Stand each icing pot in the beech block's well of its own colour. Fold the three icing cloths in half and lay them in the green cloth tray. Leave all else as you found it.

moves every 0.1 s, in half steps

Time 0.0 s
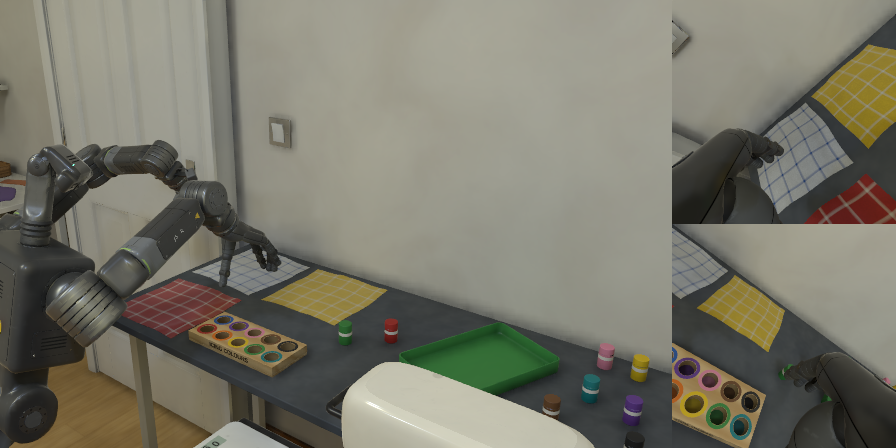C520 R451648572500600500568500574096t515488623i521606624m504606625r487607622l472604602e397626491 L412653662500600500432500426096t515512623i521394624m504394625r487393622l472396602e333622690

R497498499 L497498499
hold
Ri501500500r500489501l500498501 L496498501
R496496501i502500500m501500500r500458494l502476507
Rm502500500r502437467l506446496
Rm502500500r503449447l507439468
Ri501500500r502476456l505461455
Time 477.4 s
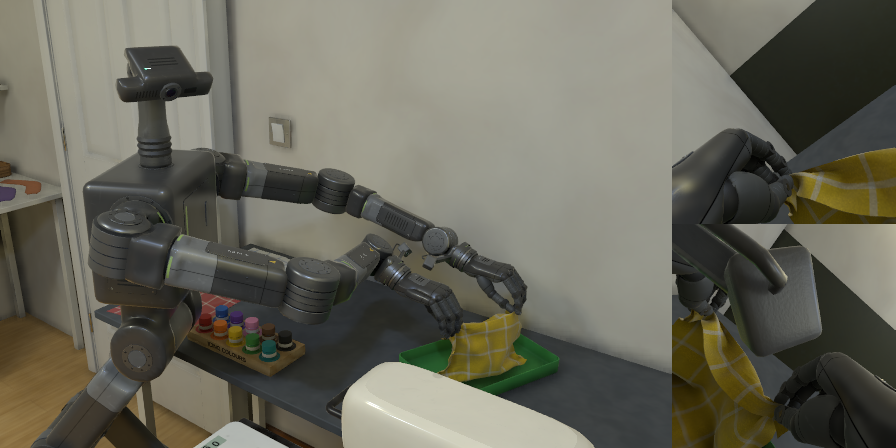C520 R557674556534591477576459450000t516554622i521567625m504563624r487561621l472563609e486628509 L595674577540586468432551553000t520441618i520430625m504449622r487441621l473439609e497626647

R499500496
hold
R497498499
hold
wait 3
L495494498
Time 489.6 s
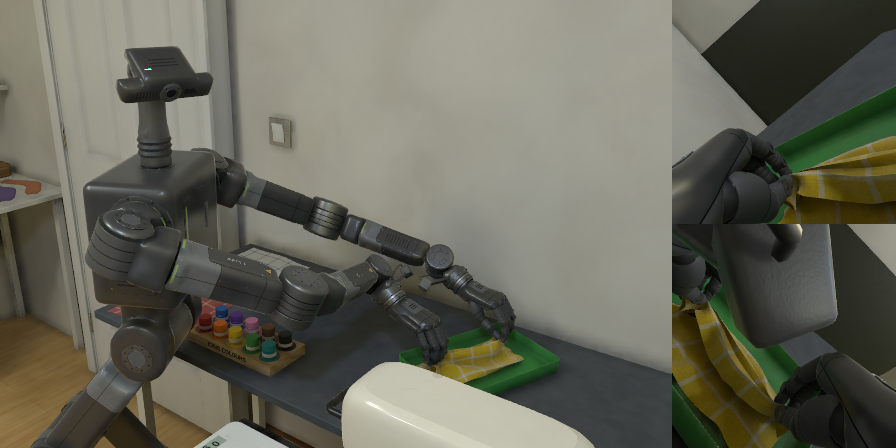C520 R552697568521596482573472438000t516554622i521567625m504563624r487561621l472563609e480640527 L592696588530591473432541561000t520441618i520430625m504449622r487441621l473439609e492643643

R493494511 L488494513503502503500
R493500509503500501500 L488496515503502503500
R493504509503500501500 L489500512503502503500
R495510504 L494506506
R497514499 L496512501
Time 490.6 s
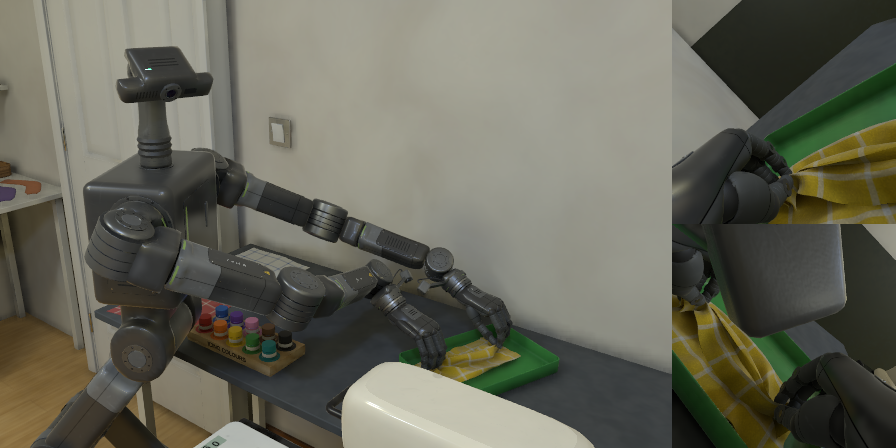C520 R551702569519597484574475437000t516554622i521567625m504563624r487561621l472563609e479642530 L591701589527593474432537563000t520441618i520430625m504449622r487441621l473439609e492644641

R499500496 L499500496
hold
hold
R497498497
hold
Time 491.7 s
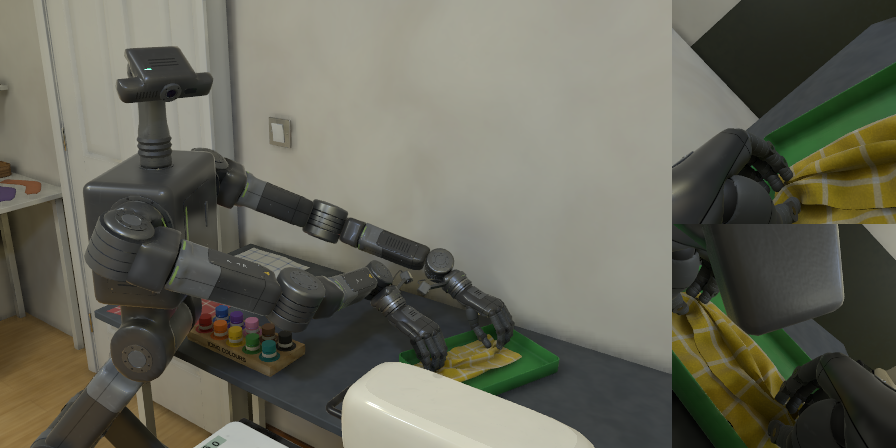C520 R551702569519597483574474437023t516532624i521570625m504570625r488570621l473572610e479642529 L591702589527593475432537563024t515470624i521430625m504432625r488431622l472429610e492644641

Rt499488500i500502500m500502500 Lt499510501m500495501r500496500
Rt500497500r500501500 Lt500502500m500499500
hold
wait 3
R497496499 L497494499
R497494499
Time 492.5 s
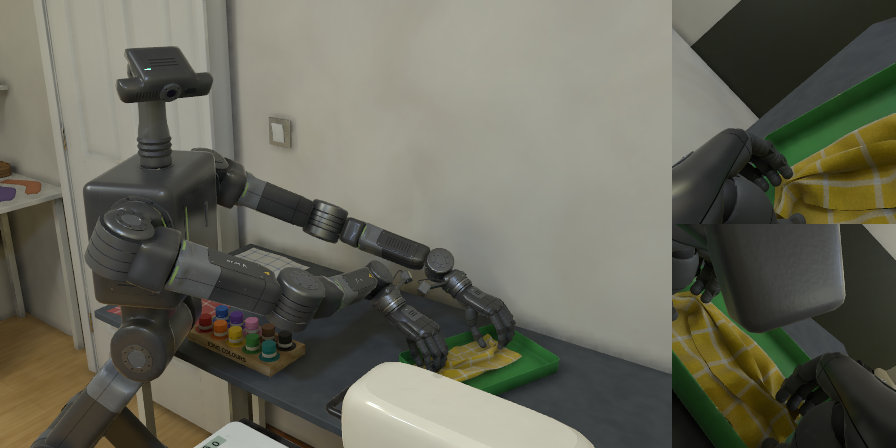C520 R551702569519597484574474437036t515521624i521572625m504572625r487573621l472575610e479642529 L591701589527593475432537563036t515479624i521428625m504428625r488427622l473425609e492644641

L497494499
L497494497
R499494498
L497492499
R497492499 L498492501
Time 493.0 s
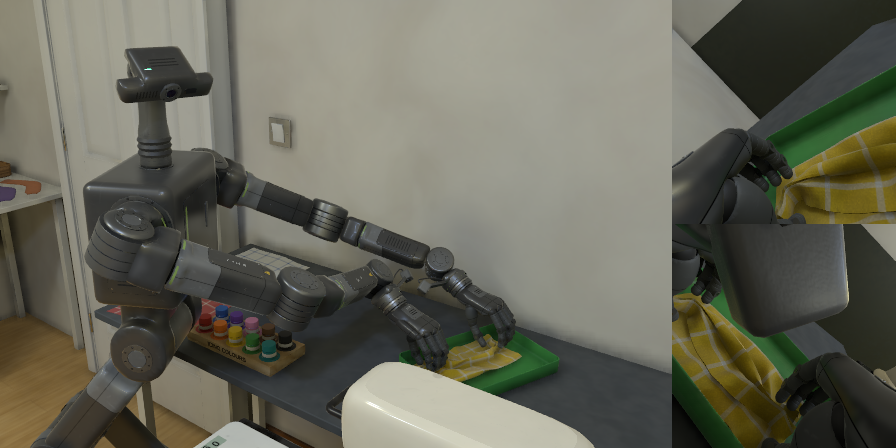C520 R552701569519597483574474437036t515521624i521572625m504572625r487573621l472575610e479642529 L591700589527593475432537563036t515479624i521428625m504428625r488427622l473425609e492644641

R497492499 L497490499
R497492497 L496492499
R497494497
hold
L497496497
hold
R497496499 L497494497
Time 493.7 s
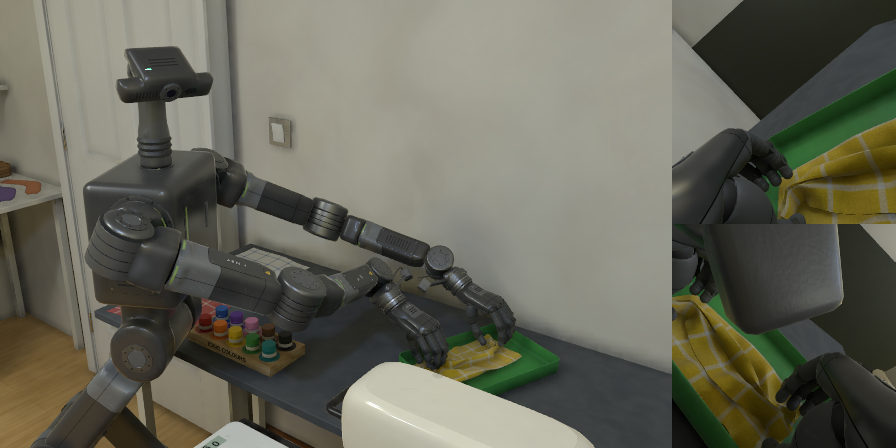C520 R551700569519597483574474437036t515521624i521572625m504572625r487573621l472575610e479642529 L591700589527593475432537563036t515479624i521428625m504428625r488427622l473425609e492643642

R497492499 L497490499
R496484499 L498484501
R494476500500498500500 L497476503
R494468500497496499500 L497466503
R492460501497494499500e512480485 L498456507
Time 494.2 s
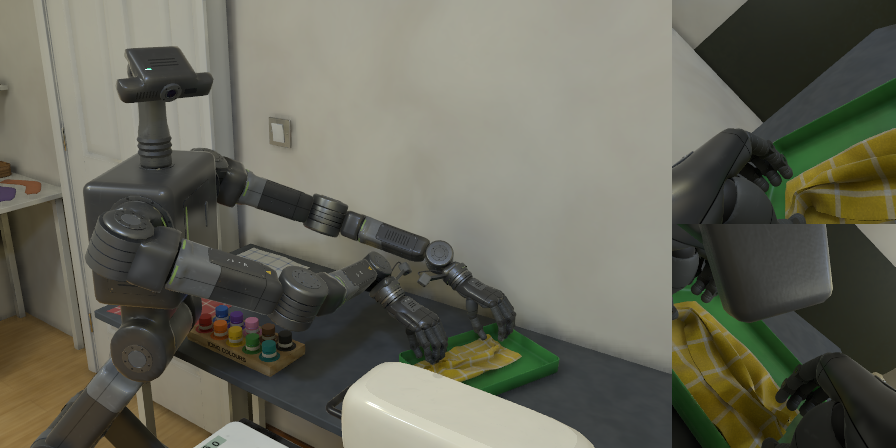C520 R551696570520597483575474439036t515521624i521572625m504572625r487573621l472575610e480640527 L591695590527593475432537563036t515479624i521428625m504428625r488427622l473425609e493641645

R489454504499492498500 L494452508
R486452507499490496500 L493450515
R482452510499490496500 L490450519
R482452515497488499500 L490452520501500502500e499466532
R483456512497490499500 L490456519
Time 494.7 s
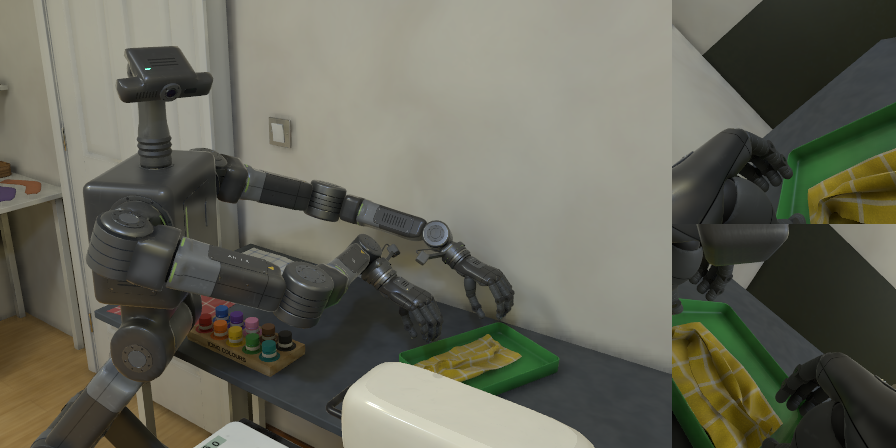C520 R548683572524596484579471446036t515521624i521572625m504572625r487573621l472575610e483636521 L590683594526593475432536563036t515479624i521428625m504428625r488427622l473425609e492633654

R484464510499492498500 L491462516
R487474507499492498500 L491472512503500501500
R491480505 L494478506
R494486502500498500500 L497486503
hold
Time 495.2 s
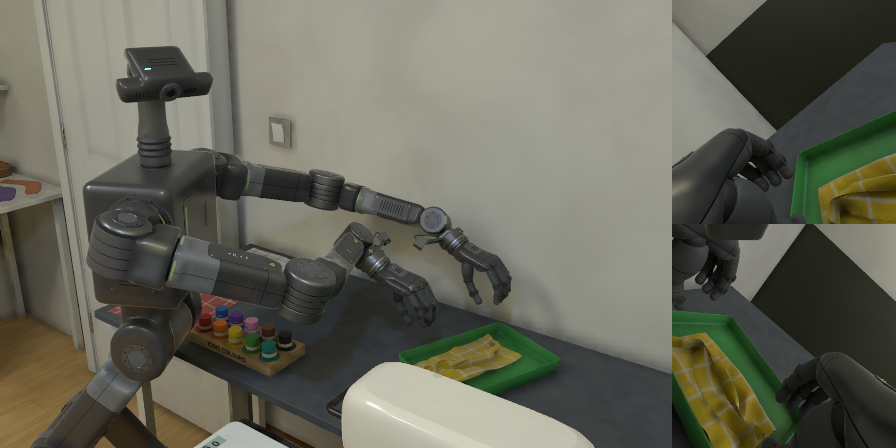C520 R545677575526595484582470451036t515521624i521572625m504572625r487573621l472575610e484633520 L588677598526594476431535564036t515479624i521428625m504428625r488427622l473425609e491629658

L497494499
hold
hold
R497498497500498500500 L497500497500498500500
R494498496 L499500496501496502500m500499500r500501500
R492498494500498500500 L499502496501492502500t500495500i500502500m500501500
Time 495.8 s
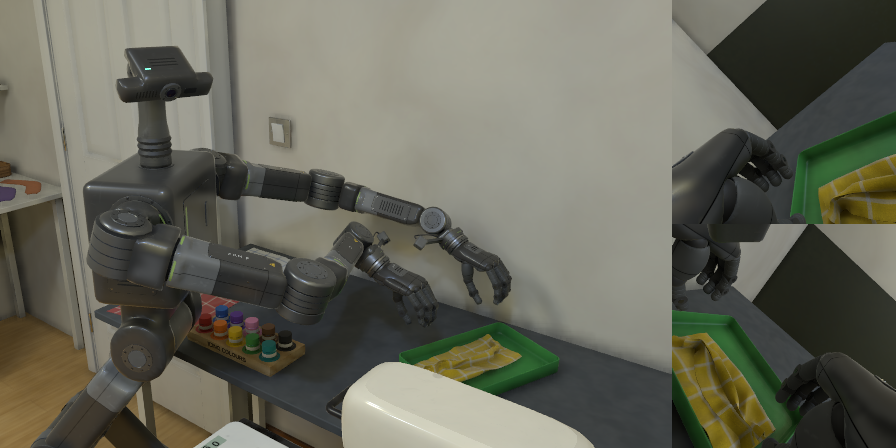C520 R545677574526595484582470452036t515521624i521572625m504572625r487573621l472575610e484633519 L588677598525594476430535563036t515479624i521428625m504428625r488427622l473425609e491628658

R491498493500496500500 L500504494503490503500t500499500i500501500l500501500
R490500491500496500500 L500508494503486503500t500496500i500502500
R488500491503494501500 L501508491502484506500t500501500i500500501m500501500r500501500l500502500
R488500489503494501500 L501508491502482506500t500497500i500501500
R487498488501494502500e502496482 L501508491504482505500t500500501m500501500r500502500
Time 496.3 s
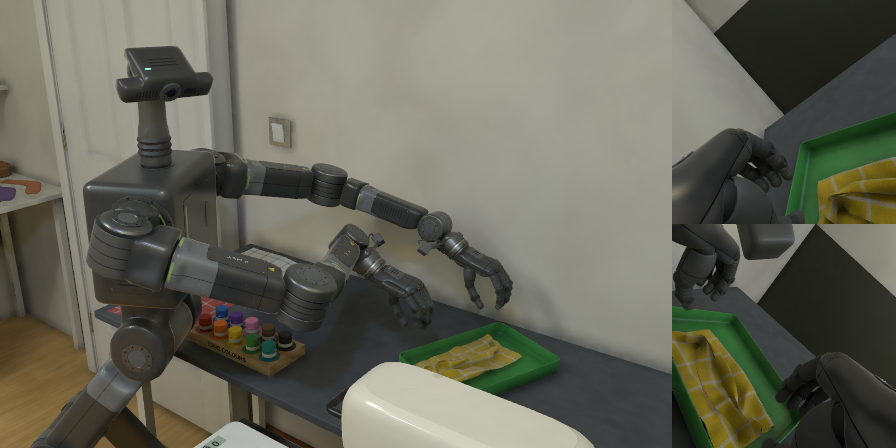C520 R543677572526596486585471455036t515521624i521572625m504572625r487573621l472575610e484634514 L589680596524595481421530554032t515476624i521430626m504429625r488429622l473427609e493625657

R485498488e502494482 L500510494504480505500t500498500i500502499
R485498488500494500500 L500510494503480508500t500494499i500504500m500502500l500501500
R486500490500494500500 L501512491503480508500t500499499i500499500m500499500
R488500489501494502500 L503508490502480506500t500501500i500500501m500502500r500501500l500502500
R488502489501494502500 L502510493504480505500i500499500e510496480
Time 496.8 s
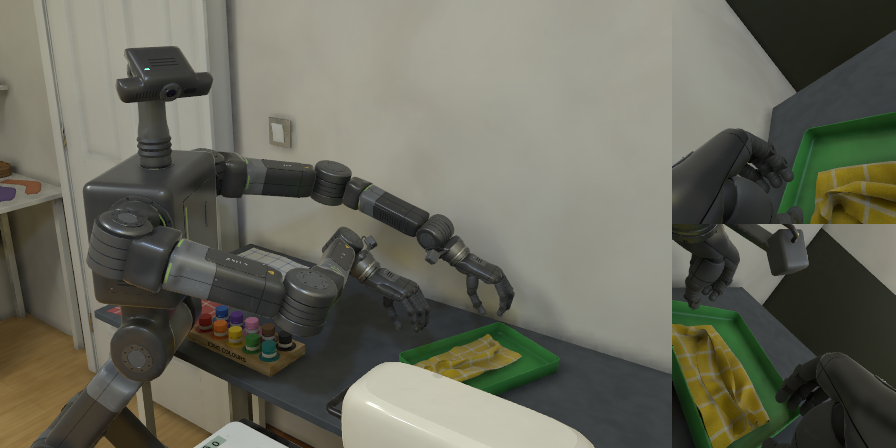C520 R539678570525596488587472460036t515521624i521572625m504572625r487573621l472575610e485634509 L590683595521597488411524539027t515473624i521431625m504430625r488430622l473428609e496623653

R487500488501494502500 L502510493504482505500i500501500r500502500l500502500
R485500488501494502500 L501508491502482506500t500498500i500502499m500499500
R486498490500494500500 L501510491503480508500t501493499i500504499m499500500
R488500489500494500500 L502512493505480507500t500499500i500501500
R488500489 L501512491504482505500t500494499i500503500m500502500r500501500l500501500
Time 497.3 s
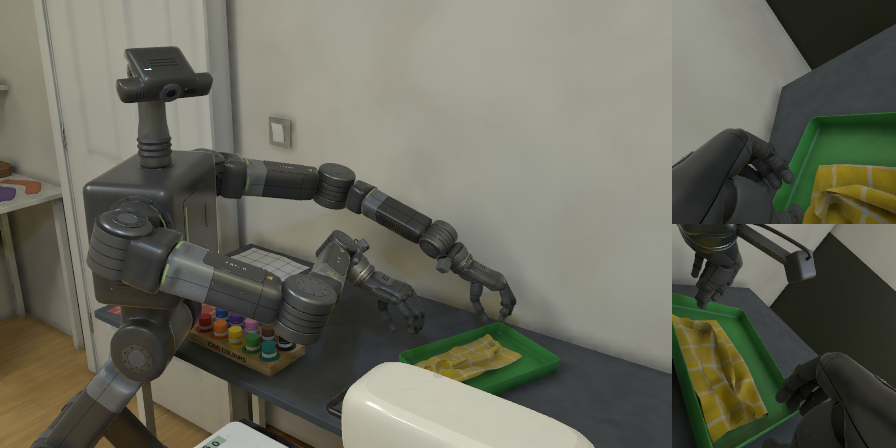C520 R536678568525596489590473465036t515521624i521572625m504572625r487573621l472575610e484634504 L591687594517598494404518523022t516470624i521434625m504431625r488432622l473430609e498623647

R487500488501496502500 L502512493504482505500t500502501i500498501m500499501
R485500488501494502500 L501514491502480506500t500495499i500502500m500501500
R485500488503494501500 L502518493502480506500t500504501i500499500m500502500
R487500488500494500500 L501520491502482506500
R488498489500494500500 L501522491500482506500
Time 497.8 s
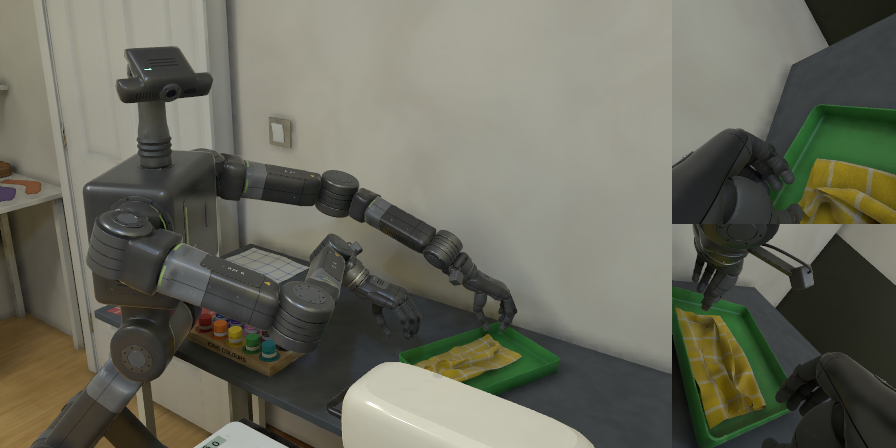C520 R533679565525597491591474469036t515521624i521572625m504572625r487573621l472575610e483635499 L592692592512599499401512506022t515471624i521434625m504433625r488433622l472431609e500626639

R490498491501494502500 L502522493499482504500
R491500493 L501516496501486504500
R492500494500498500500 L500510494501490504500
R494498496500498500500 L499506496501492502500
R496498495 L499504498
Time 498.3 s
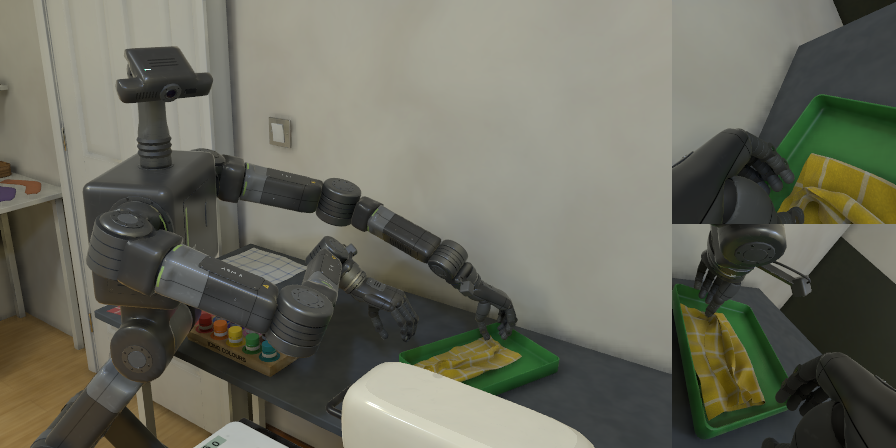C520 R532679563524597492593475472036t515521624i521572625m504572625r487573621l472575610e483635496 L593697591508600500401508494024t515473624i521434625m504434625r488433622l472431609e500628631

hold
hold
L497498499
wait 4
L498498501
hold
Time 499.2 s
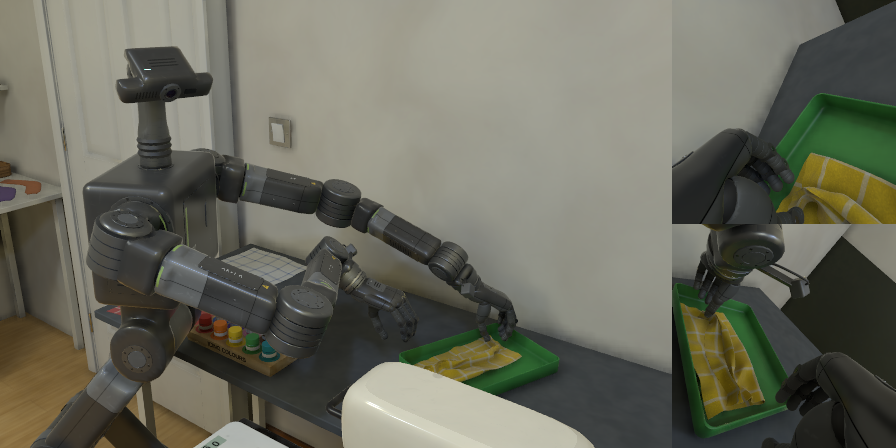C520 R532679563524597492593475472036t515521624i521572625m504572625r487573621l472575610e483635495 L593697591508600500401508494024t515473624i521434625m504434625r488433622l472431609e500629630

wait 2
L497498499
L497500499
L498506501
L498508501
L498512501
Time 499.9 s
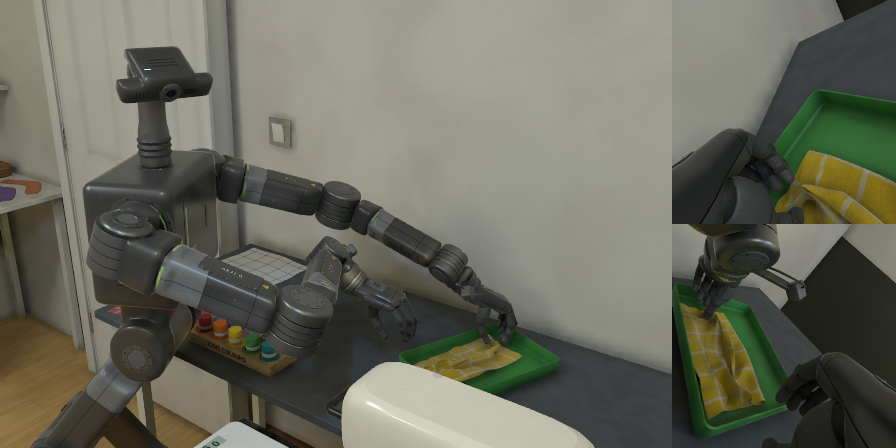C520 R532679563524597492593475472036t515521624i521572625m504572625r487573621l472575610e483635495 L593699591508600500401508494024t515473624i521434625m504434625r488433622l472431609e500630630

L499512503
L499512503
L498510501
L497506499
L497502499
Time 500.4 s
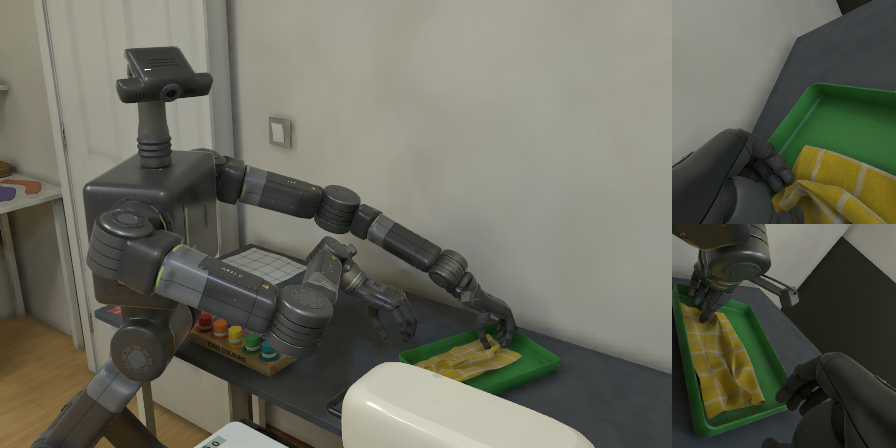C520 R532679563524597492593475472036t515521624i521572625m504572625r487573621l472575610e483635495 L594703592508600500401508494024t515473624i521434625m504434625r488433622l472431609e500632628

hold
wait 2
Lt500495500i500504500m500505500r500505500l500505500
hold
Lt500495500m500505500r500505500l500505500
Lt500495500i500504500m500505500r500505500l500505500
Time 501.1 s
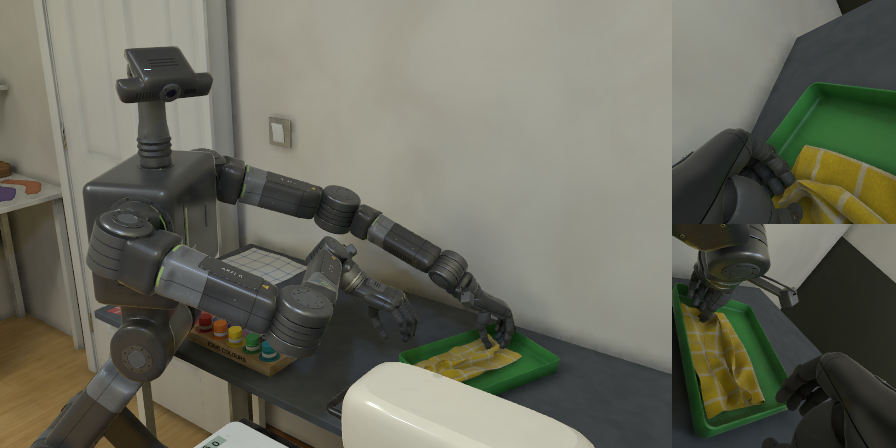C520 R532679563524597492593475472036t515521624i521572625m504572625r487573621l472575610e483635495 L594703592508600500401508494015t515468625i521438625m504439625r488438622l472436609e500632628

Lt500495500m500505500r500505500l500505500
Lt500495500i500504500m500505500r500505500l500505500
Lt500495500i500504500m500505500r500505500l500505500
Lt500495500i500504500m500505500r500505500l500505500
Lt500495500i500505500m500505500r500505500l500505500
